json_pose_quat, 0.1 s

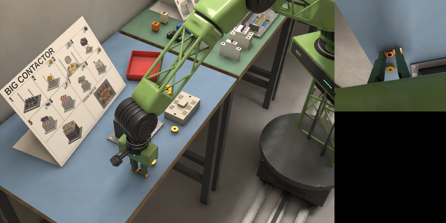R 978 294 4, 0 0 -100, 62 -79 0, 24. Base. Camera 1154 1017 1024, -24 -66 -71, -94 34 1
{"arm": {"position": [0.978, 0.294, 0.004], "rotation": [0.001, 0.945, 0.327, 0.000], "gripper": 0.024}, "base": [0.000, 0.000, 0.000]}

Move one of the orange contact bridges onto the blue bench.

{"arm": {"position": [0.978, 0.292, 0.030]}}
